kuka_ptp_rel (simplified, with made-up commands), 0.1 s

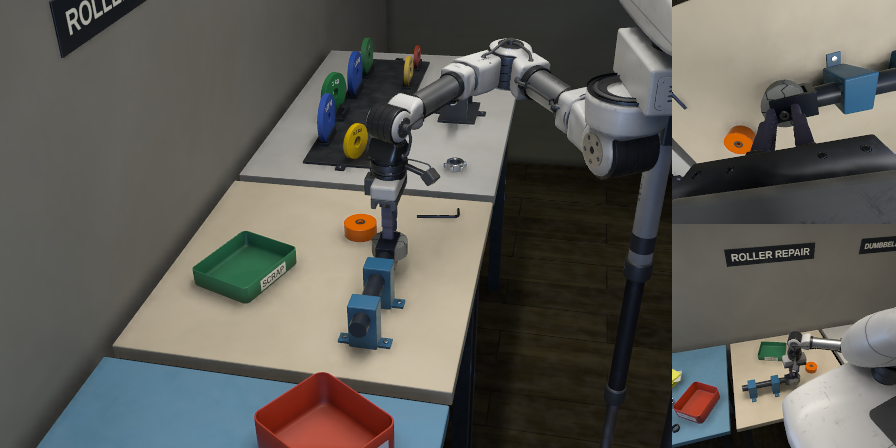R joints 72 94 -88 123 -86 89 -114, 637 -74 104, 1 0 -100, 25 97 0, 21. Torso joints 675. Base. Camera 674 1361 984, 4 -86 -52, -100 -2 -5

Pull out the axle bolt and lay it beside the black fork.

PTP_REL {A1 0.26, A2 0.25, A3 -0.21, A4 0.10, A5 0.15, A6 -0.63, A7 11.00}
